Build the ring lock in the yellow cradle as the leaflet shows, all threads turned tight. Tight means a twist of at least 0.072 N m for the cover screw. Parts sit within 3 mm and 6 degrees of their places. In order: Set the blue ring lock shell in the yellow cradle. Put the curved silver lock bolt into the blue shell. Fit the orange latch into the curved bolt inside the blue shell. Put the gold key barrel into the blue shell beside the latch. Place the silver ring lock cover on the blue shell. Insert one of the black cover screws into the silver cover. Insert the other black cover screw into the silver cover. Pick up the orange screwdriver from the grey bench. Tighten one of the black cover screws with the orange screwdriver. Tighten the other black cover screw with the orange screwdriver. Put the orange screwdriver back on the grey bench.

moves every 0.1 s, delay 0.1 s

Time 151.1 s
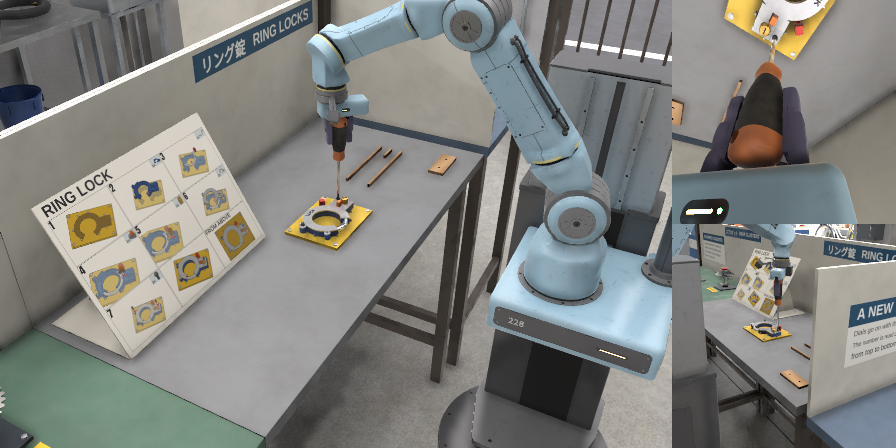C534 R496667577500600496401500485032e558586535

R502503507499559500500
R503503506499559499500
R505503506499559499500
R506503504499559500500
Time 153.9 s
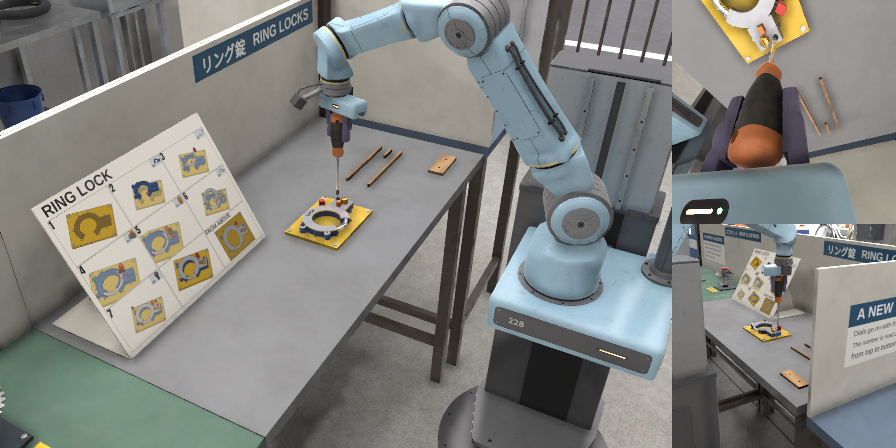C534 R497664580497600496420500560032e557586531

R499500492501443501500
R501500492500441501500
R503500493500441500500
R504500493501442500500
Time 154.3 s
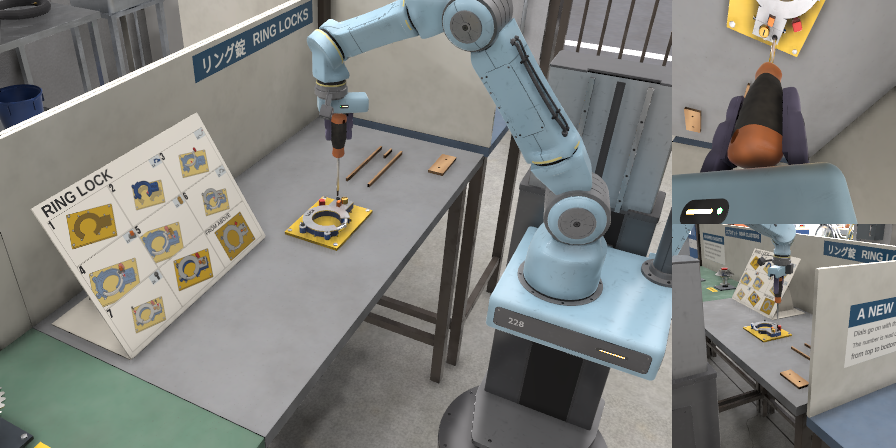C534 R496664577500600495401499488032e559585535

R506500494501442501500
R507500495501442501500e512495509
R508500498501442500500
R508500499500444500500
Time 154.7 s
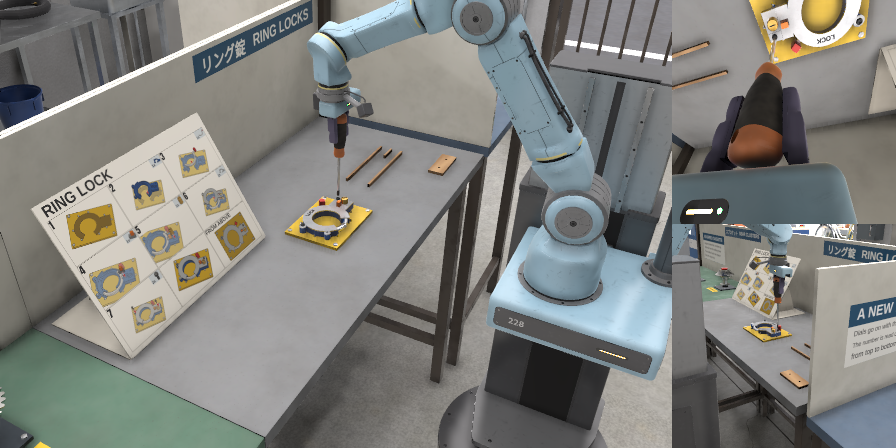C534 R498664574503600497446499416032e563583538

R508501500500445500500
R507500502500444501500
R506499503500446501500
R506500505501447501500
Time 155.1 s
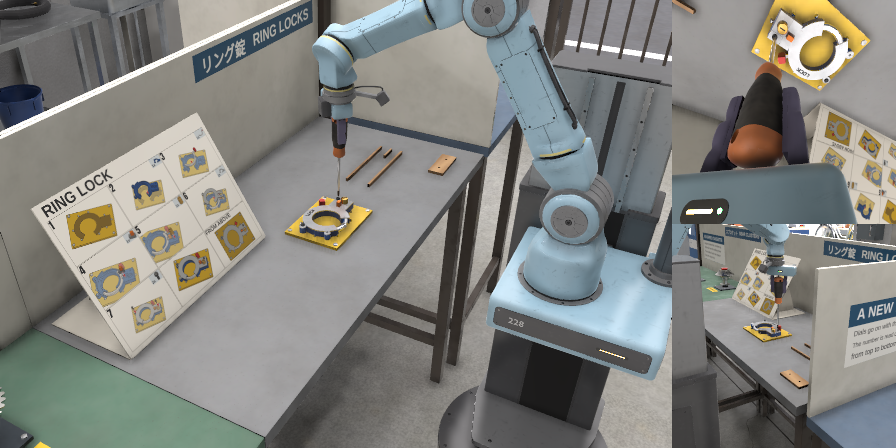C534 R502665574504600501537499407032e568582541

R505501506501447501500
R504500507500447500500
R502500507500447500500e509500514
R500500507500447501500
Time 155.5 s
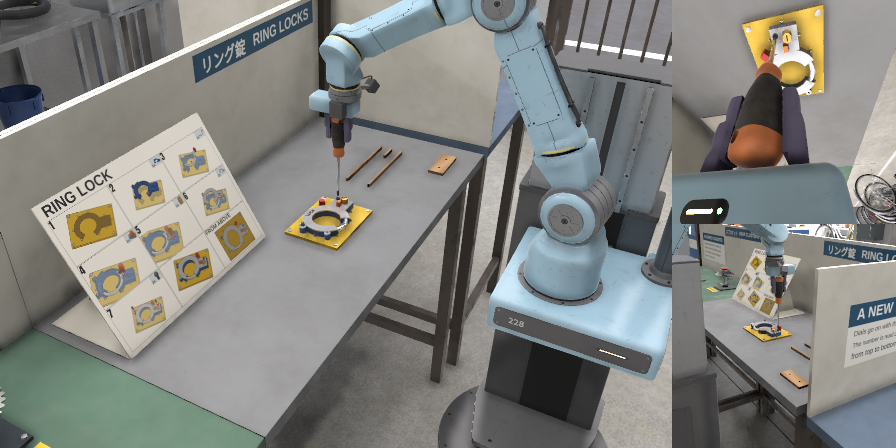C534 R504665576501600504593500462032e572581544

R499500507500449501500
R498500506501454500500
R498500505501462500500
R499500504500473500500
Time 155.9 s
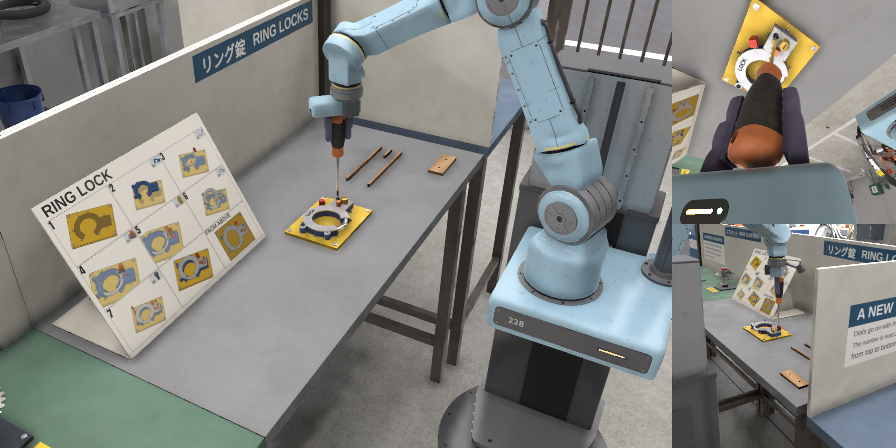C534 R504665579498600504593500536032e575581550

R499500502500484500500
R499500501500493500500
hold
hold
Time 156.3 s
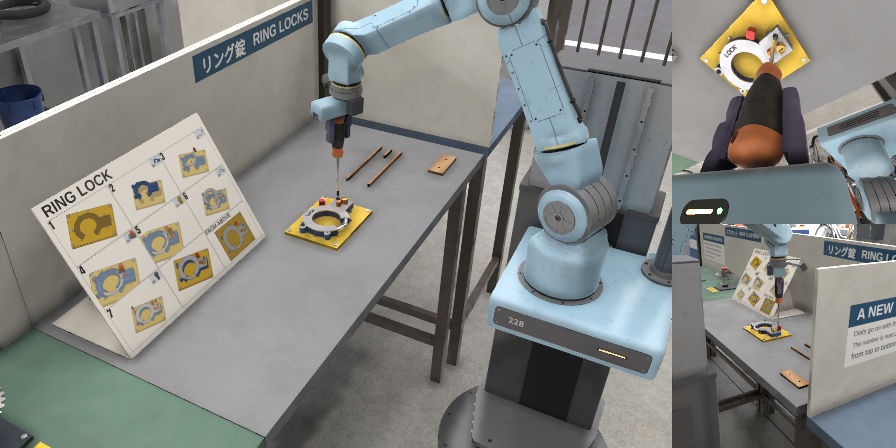C534 R503665580497600503580500561032e575582552

R500500500500500500500
hold
R500501500
R500503500
R500505500
R501506500500501500500
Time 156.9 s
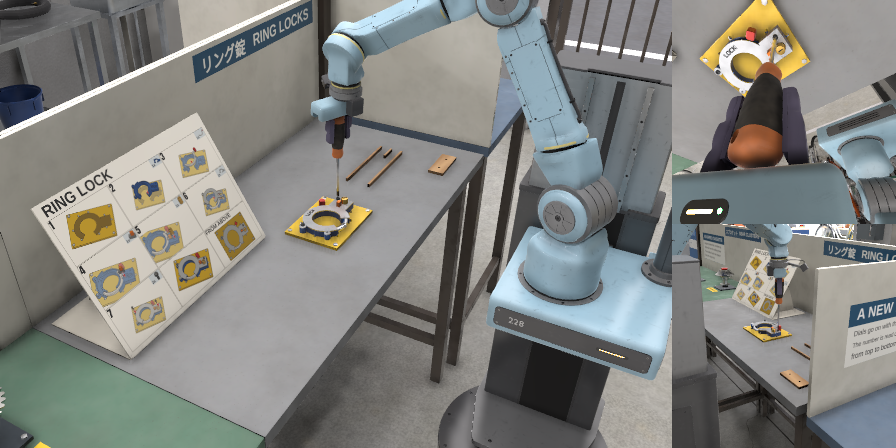C534 R503666580497600503580500561032e575582552

R501505499500507500500
R501504498500515500500
R501504497500525500500
R502504495500535500500
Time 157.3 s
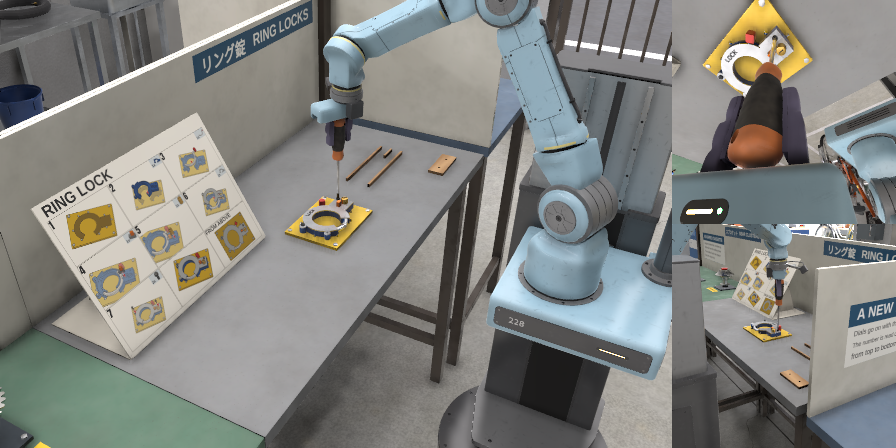C534 R503667580497600503586500552032e574582552

R501504493499545500500
R500504493499551500500
R499504492499554499500e493500491
R498504492499554500500e492501492
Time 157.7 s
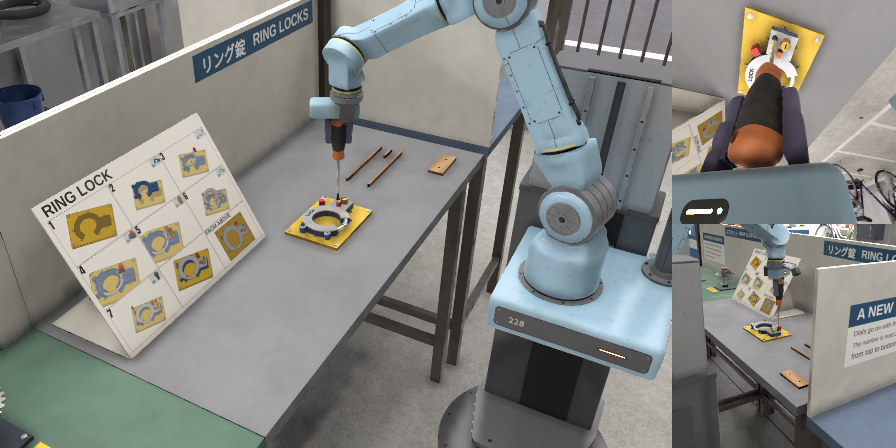C534 R504667578499600504600501502032e572581546

R497503493499554500500e491502491
R495503493499554499500e489503491
R494503494499555499500e488503492
R493503496499556499500
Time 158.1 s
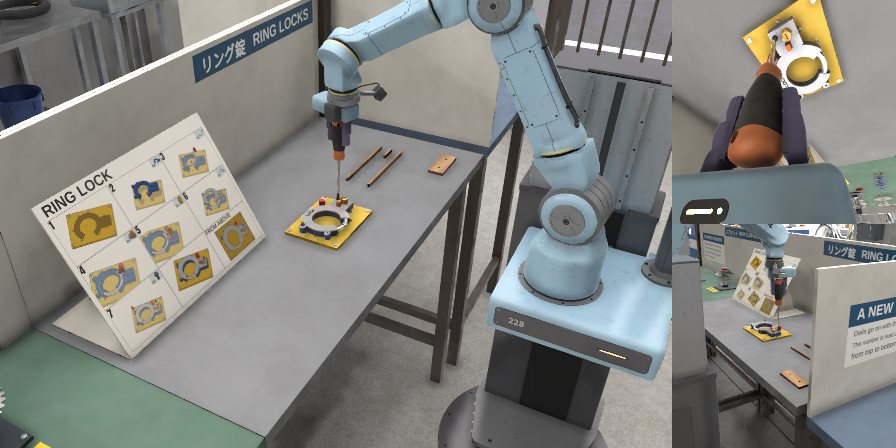C534 R503667575503600503563500422032e569582542

R492503497499557499500
R492503499499558499500
R492503500499558500500
R493503502499559500500
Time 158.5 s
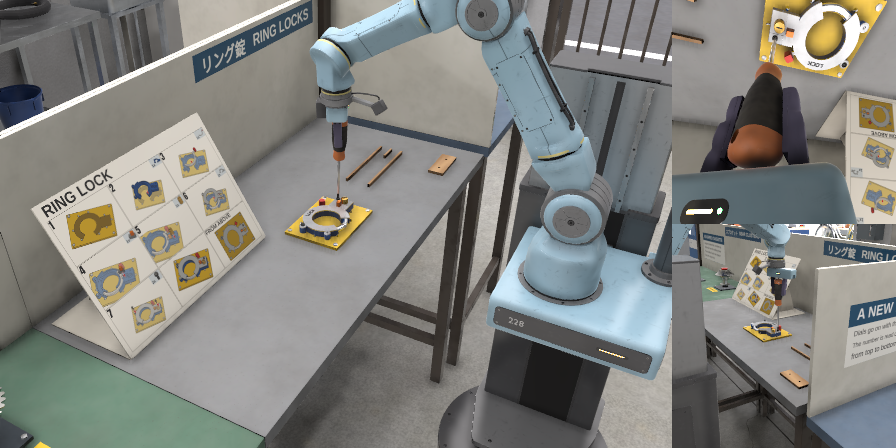C534 R500667574504600499484500401032e564583539

R493503504499559499500
R494503505499560499500
R495503506499560499500e491505496
R497503507499559499500e492505496
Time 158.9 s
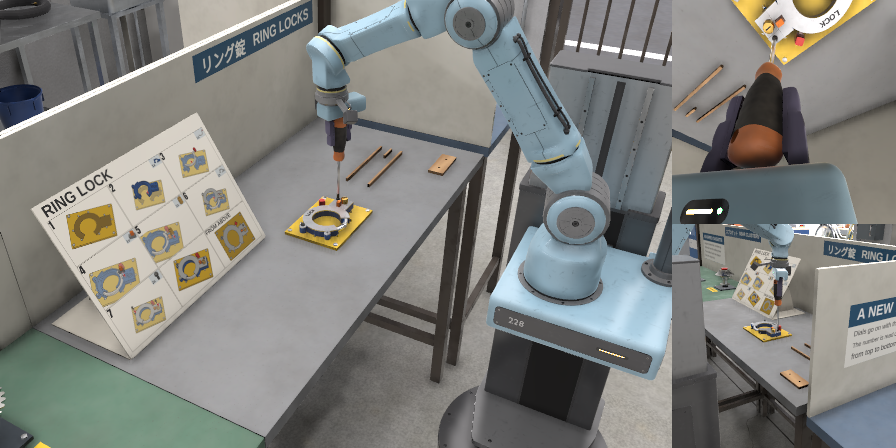C534 R497667575502600497414500449032e559585535

R499503508498560500500
R501503507499559500500
R502503506499559499500
R504503506499559499500
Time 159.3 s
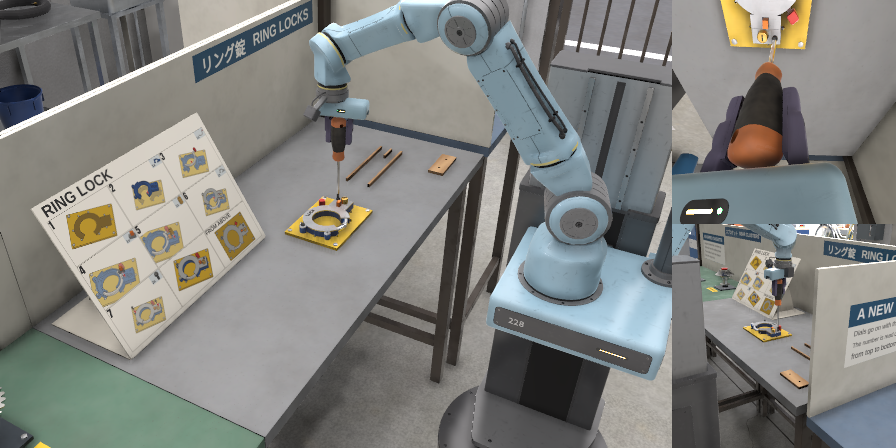C534 R496667579498600496406499535032e556586532

R505503505499560499500
R507503504499560499500
R507504502499559499500
R508504500499559500500
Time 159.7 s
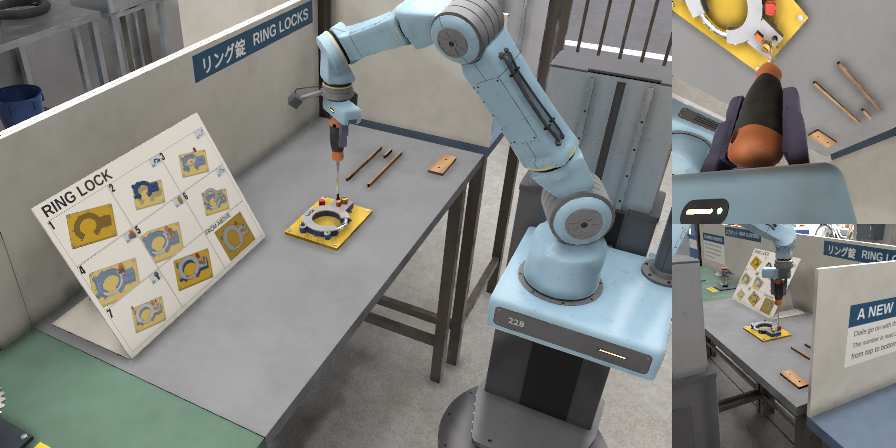C534 R499667581496600499467500594032e553588526

R508504498499560499500
R507504497499559499500e488508478
R506504496499553499500e488509480
R504504495499543499500
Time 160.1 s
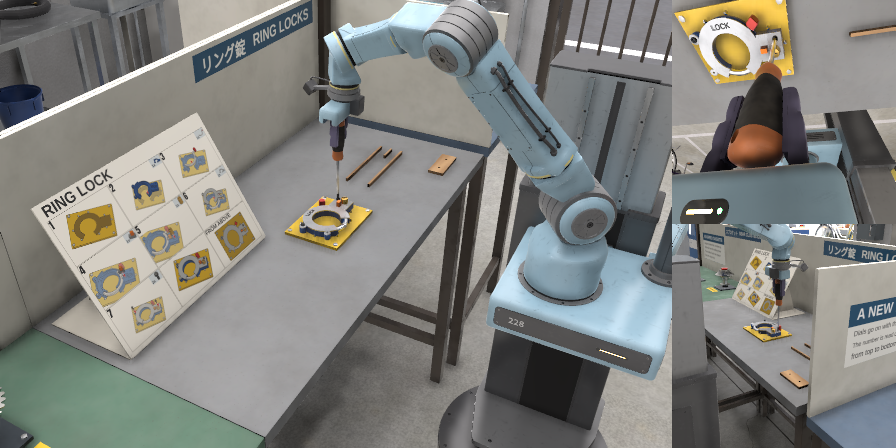C534 R502666581496600502552500586032e549590517

R502504496500529499500
R501504497500513499500
hold
hold
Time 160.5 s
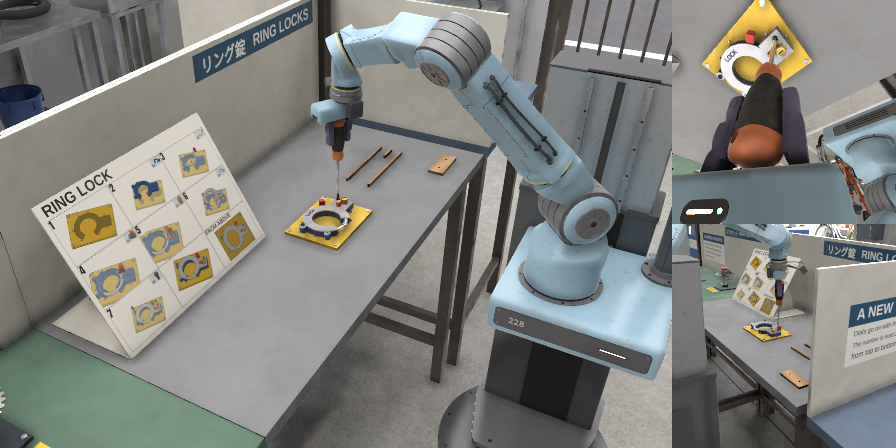C534 R503666580497600504583500556032e545593511

R499498500500498500500
R499493500500495500500
R498492501500486500500
R498495502500475501500
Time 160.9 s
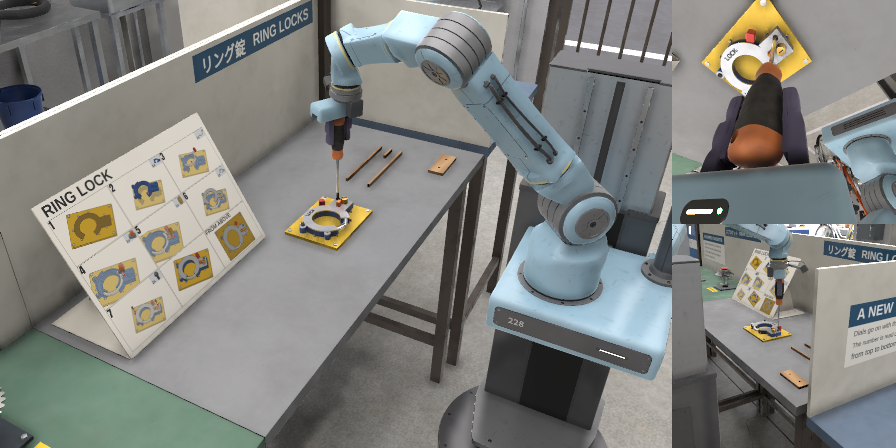C534 R503665580497600504581500558032e546592512

R495498503500461501500
R494499503500449501500
R493499502500443501500
R492499501500441501500
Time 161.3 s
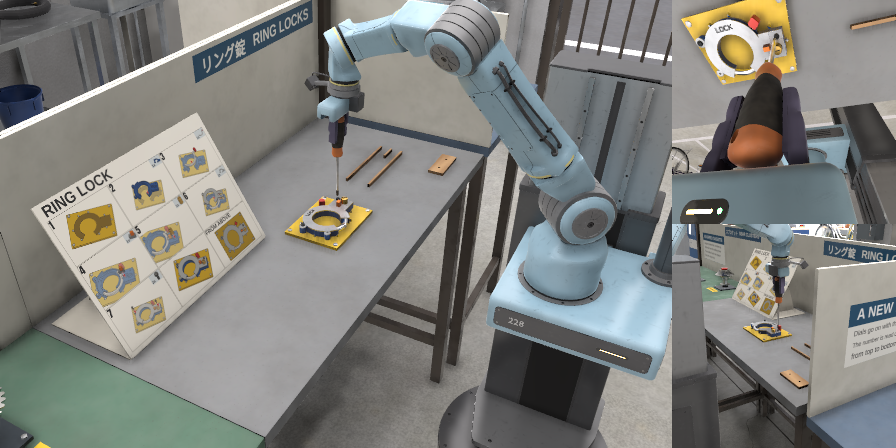C534 R501664581495600501538500592032e550589518

R492500499501442501500
R492500497501442501500
R494500495500442500500
R494500494500442500500e507498517
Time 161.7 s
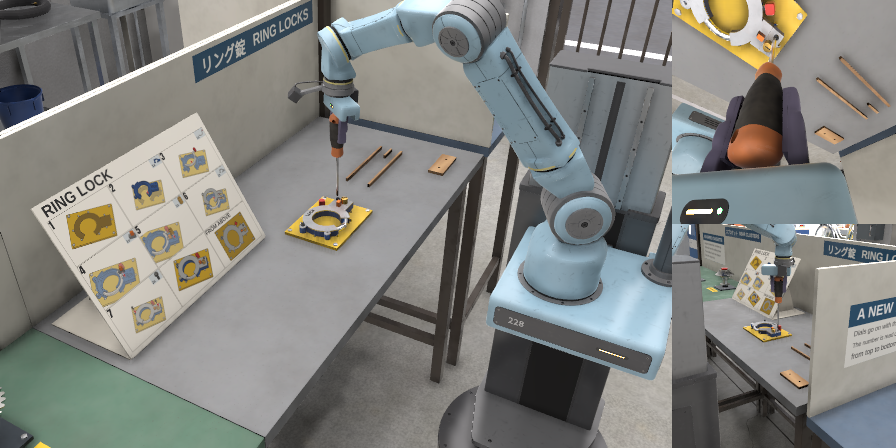C534 R498664581495600498453500588032e554587526

R496500493500442501500
R498499493500442501500
R499500492500442501500
R501500492501442500500
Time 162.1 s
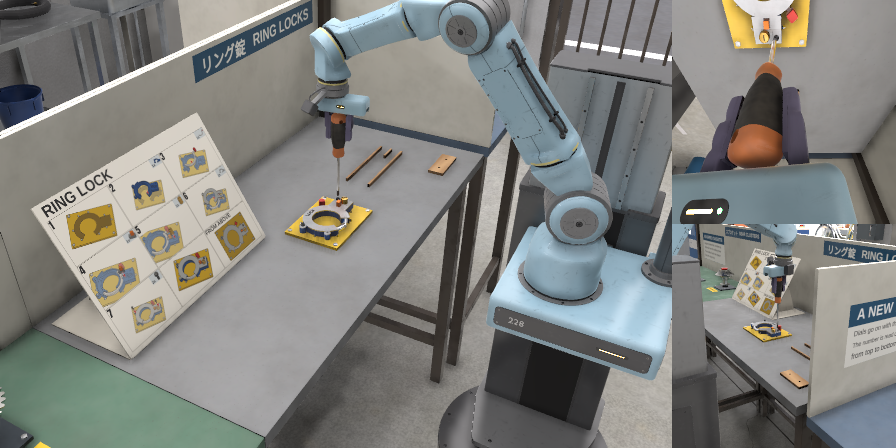C534 R496664578499600495402500520032e557586533

R503500492501442501500
R504500493500442501500
R506500494501441500500
R507500495501441500500
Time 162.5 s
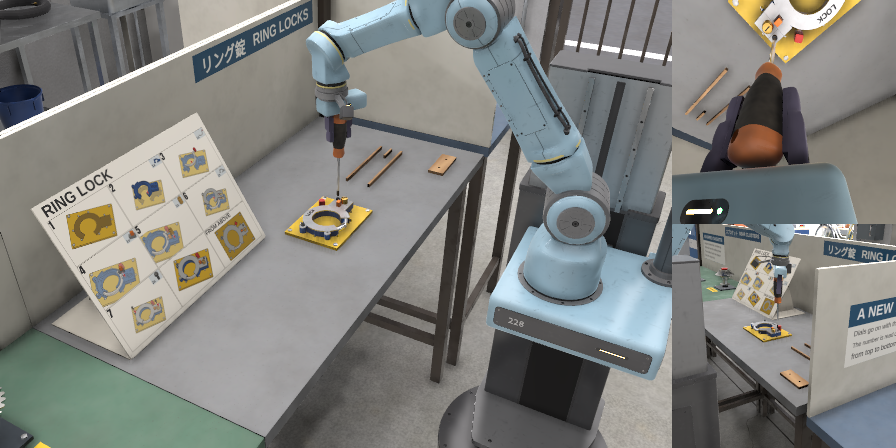C534 R497664575502600496422499438032e561584536

R508500497500442501500
R508500500500443501500e513495510
R508500501501443500500e513496510
R507500502501444501500
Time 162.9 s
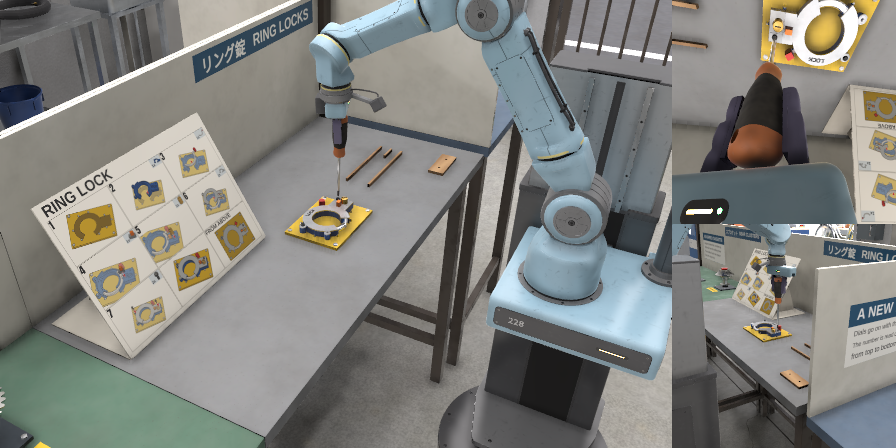C534 R500665573504600499498499400032e565582539

R507500503500445501500
R506500505500446500500
R504501506501447500500
R503501507501447501500
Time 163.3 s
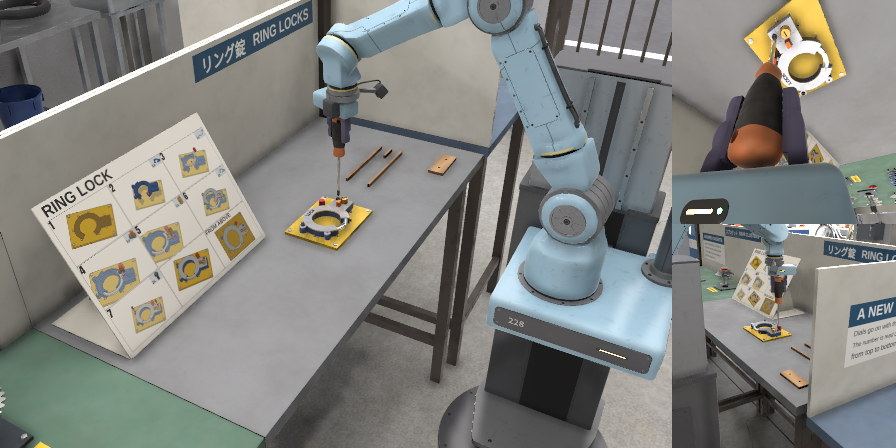C534 R503665575503600503572500431032e570581542

R502500507500448501500
R501500507500447500500
R499500507500449500500
R498500506500455500500e506503515
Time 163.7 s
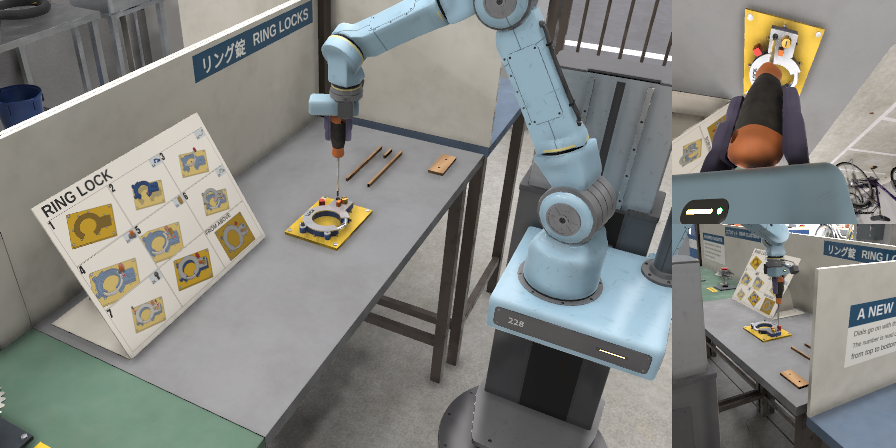C534 R504665577500600504600500493032e573581546

R498500505500463501500
R499500504500475501500
R499499501500485500500
R499500500500493500500
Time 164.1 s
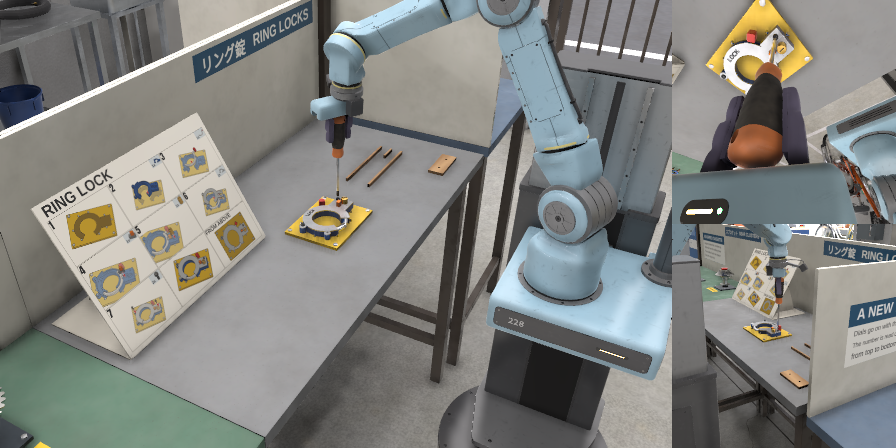C534 R504665580497600503583501556032e576582551

hold
hold
hold
R500501501
R500502501
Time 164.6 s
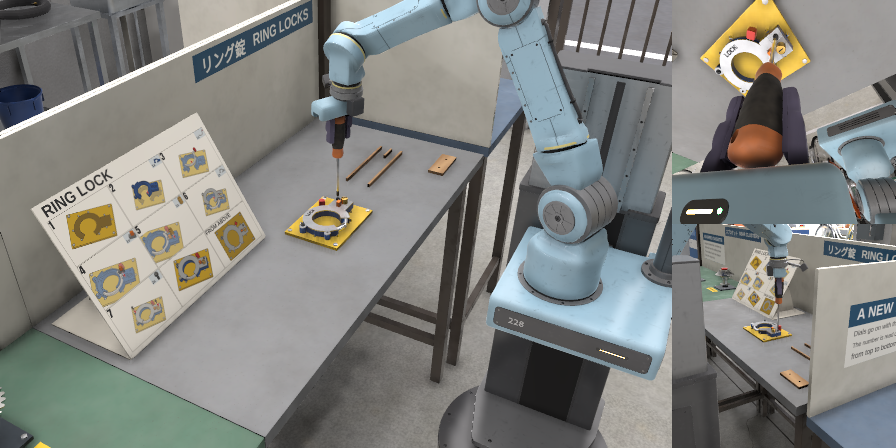C534 R503665580497600503579501561032e576582552

R500505501
R500506500
R501505499500505500500
R501503498500513500500
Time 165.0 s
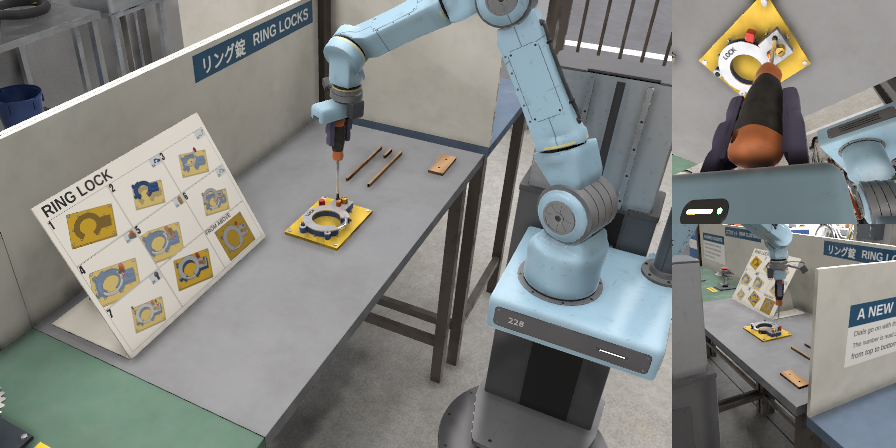C534 R503667580497600503580501560032e575582552

R502504497500524499500
R502504496500534499500
R502504494500543499500
R501504493499550499500
